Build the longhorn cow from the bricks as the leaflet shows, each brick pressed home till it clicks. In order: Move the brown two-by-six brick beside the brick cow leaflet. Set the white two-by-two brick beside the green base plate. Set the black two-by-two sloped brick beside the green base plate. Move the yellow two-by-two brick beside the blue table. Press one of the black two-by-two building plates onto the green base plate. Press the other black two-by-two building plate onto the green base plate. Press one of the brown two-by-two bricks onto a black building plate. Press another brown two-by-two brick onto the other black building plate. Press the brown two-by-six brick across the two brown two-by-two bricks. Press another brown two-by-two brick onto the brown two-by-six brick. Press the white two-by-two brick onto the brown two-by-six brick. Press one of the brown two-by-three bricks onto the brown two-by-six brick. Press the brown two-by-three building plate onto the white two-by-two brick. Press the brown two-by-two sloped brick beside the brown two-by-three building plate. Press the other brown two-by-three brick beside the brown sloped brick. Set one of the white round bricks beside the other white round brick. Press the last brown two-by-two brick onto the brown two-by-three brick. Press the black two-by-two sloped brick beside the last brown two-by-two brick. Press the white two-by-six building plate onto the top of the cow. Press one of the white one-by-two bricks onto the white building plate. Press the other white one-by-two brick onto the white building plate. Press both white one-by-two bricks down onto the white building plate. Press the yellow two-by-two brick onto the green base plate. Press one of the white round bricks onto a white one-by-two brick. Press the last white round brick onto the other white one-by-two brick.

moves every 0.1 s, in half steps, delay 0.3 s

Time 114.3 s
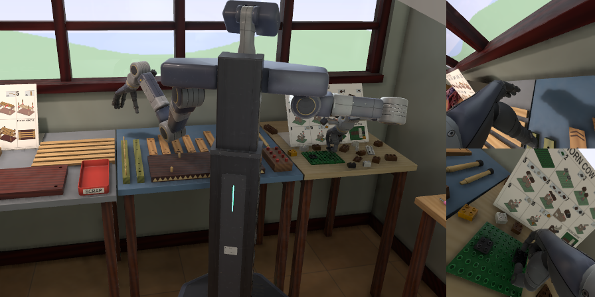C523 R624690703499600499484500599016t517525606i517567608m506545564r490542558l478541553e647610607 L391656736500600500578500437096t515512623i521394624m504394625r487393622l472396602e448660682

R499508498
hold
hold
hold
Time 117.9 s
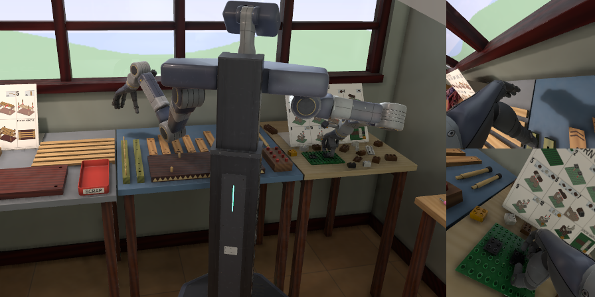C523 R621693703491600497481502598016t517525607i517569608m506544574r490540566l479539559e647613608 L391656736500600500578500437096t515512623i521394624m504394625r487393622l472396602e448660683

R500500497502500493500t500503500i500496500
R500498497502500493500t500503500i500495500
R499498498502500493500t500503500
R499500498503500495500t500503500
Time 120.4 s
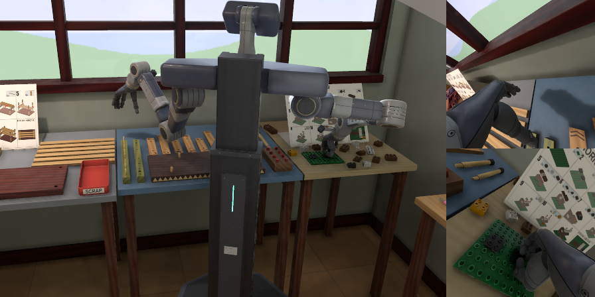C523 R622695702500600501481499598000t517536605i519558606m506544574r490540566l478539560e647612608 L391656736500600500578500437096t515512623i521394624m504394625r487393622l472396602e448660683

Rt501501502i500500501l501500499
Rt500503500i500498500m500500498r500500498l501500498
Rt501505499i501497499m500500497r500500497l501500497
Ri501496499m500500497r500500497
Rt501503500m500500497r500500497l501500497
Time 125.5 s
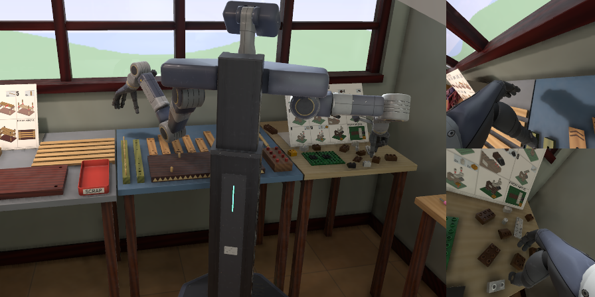C523 R673684695500600500545500589054t515511625i523581626m506579625r490540566l478539560e646604601 L392656736500600500578500437096t515512623i521394624m504394625r487393622l472396602e448661683

Rt500510499i500495499m500495499r500500497l501500498
Rt500501500i501500500m500501500r499500500l501500500
Ri500501500m500502500r500500501l500500501
Rl500500501
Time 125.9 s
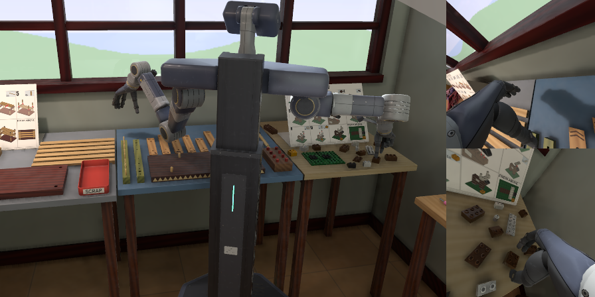C523 R676685694500600500549500587046t515516625i523577626m506576625r490540566l478539559e646604601 L392656736500600500578500437096t515512623i521394624m504394625r487393622l472396602e448660683

hold
hold
hold
hold
hold
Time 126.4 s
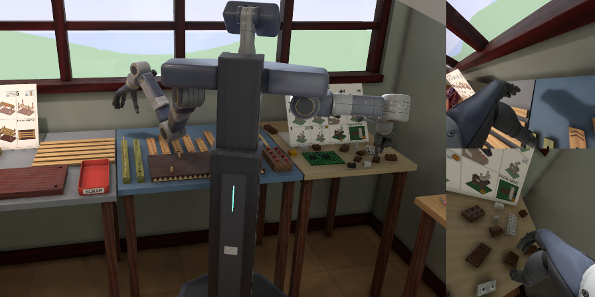C523 R676685694500600500549500587046t515517625i523577625m506577625r490540566l479539560e646604601 L392656736500600500578500437096t515512623i521394624m504394625r487393622l472396602e448660683

hold
R498510501
R499522506502502499500
R498526504
R498522501
R499520498e502508509
R500518497e502506509
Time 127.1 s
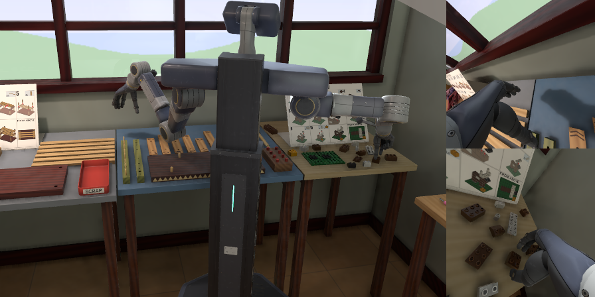C523 R676689696500600500550500587046t515516625i523577625m506577625r490540566l479539560e646607602 L392656736500600500578500437096t515512623i521394624m504394625r487393622l472396602e448660683

hold
hold
R499498498t500505500i500496500m500496500
Rt500513500i500488500m500488500
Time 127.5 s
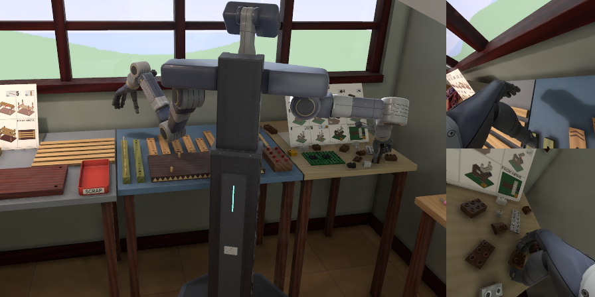C523 R676693695500600500550500587046t515516625i523577625m506577625r490540566l479539560e646609603 L392656736500600500578500437096t515512623i521394624m504394625r487393622l472396602e448661683

Rt500513500i500488500m500488500
Rt500502500i500498500m500498500
Rt501510497i500497499m500497498r500500498l500500499
Rt502523492i499491497m500491496r500500497l500500497
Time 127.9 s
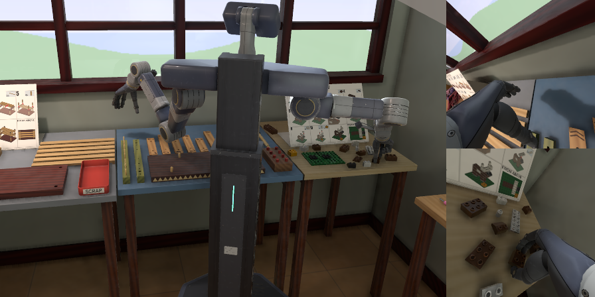C523 R676693695500600500550500587029t515525625i524568626m506569626r490540566l479539560e646609603 L392656736500600500578500437096t515512623i521394624m504394625r487393622l472396602e448661683

Rt503533487i498484495m499485494l501500497
Rt503530488m499485494r500500497
Rt503531488i498482494m499483493r500500497l501501498
Rt503530488l500500498
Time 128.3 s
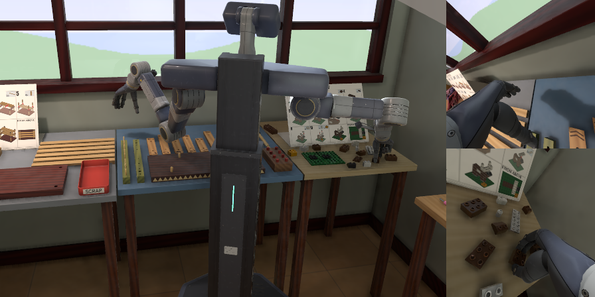C523 R676693695500600500550500587026t515528624i524569625m506569625r490540564l479539557e646609603 L392656736500600500578500437096t515512623i521394624m504394625r487393622l472396602e448661683

Rr500500497l500500498
Rt503531488m500484494l500500498
Rr500500497l500501498
R499494498t504534486i497482494m499483493l500501498
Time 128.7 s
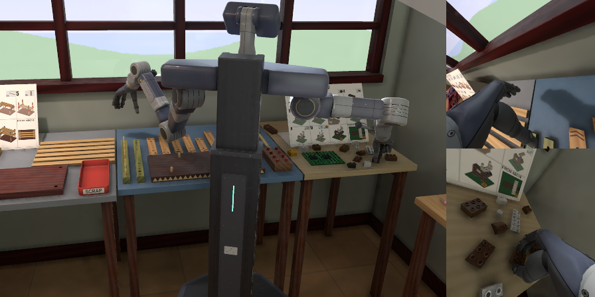C523 R676693695500600500550500587026t515528624i524568625m506568625r491540561l479539555e646609603 L392656736500600500578500437096t515512623i521394624m504394625r487393622l472396602e448661683

R496476498t504536485i497481494m499482493r499501498l500501498
R492458499500498500500t504536484
R474454500500492500500i498480494l500501499
R450462501500486500500r500501499e496472485
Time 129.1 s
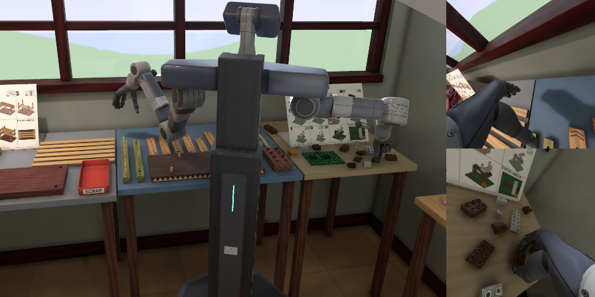C523 R676691695500600500550500587025t515528624i523568625m506568625r490540558l479541552e646607603 L392656736500600500578500437096t515512623i521394624m504394625r487393622l472396602e448661683

R423480502501478502500e497480490
R406492503501472502500e497486490
R396500503501470502500t504534485i498481493r500502499e498494491
R390500503500468500500e500498503
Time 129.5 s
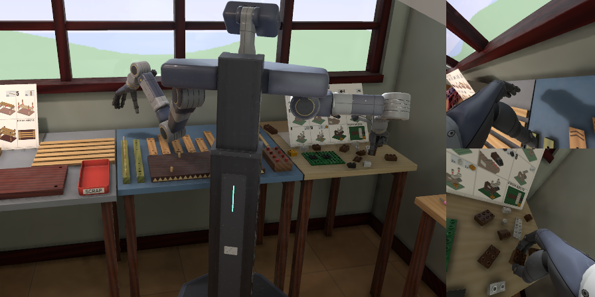C523 R666683696500600501540499592025t515528624i523568625m507568625r490541557l478542551e645602600 L391656736500600500578500437096t515512623i521394624m504394625r487393622l472396602e448660682

R390498503500468500500e501500504
R390498503500468503500e503500510
R390498503500468503500e505500519
R390500503501470502500e505506526
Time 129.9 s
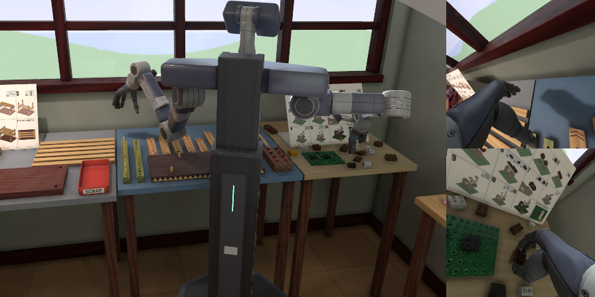C523 R642683697500600501517499599025t515528624i524568625m507568625r490543556l478542551e645601599 L392656736500600500578500437096t515512623i521394624m504394625r487393622l472396602e448661683

R396500503501470502500
R406500503501472502500
R424502501501478502500
R446504499500484500500
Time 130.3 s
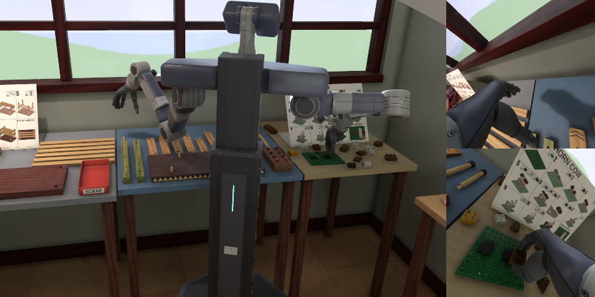C523 R618683698499600501493499600025t515528624i524568625m507568625r490543556l478542551e646602604 L391656736500600500578500437096t515512623i521394624m504394625r487393622l472396602e448660683

R470510501
R489516499500498503500
R499514498t505534486i497482494
R500508497500500500500
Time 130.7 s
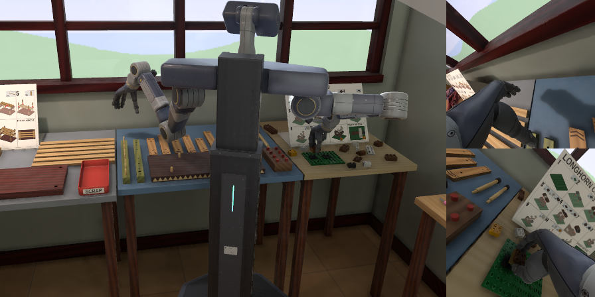C523 R605684699499600501481499598025t515528624i524568625m507568625r490543556l478542551e647606608 L391656736500600500578500437096t515512623i521394624m504394625r487393622l472396602e448660683

hold
R499500498
hold
hold
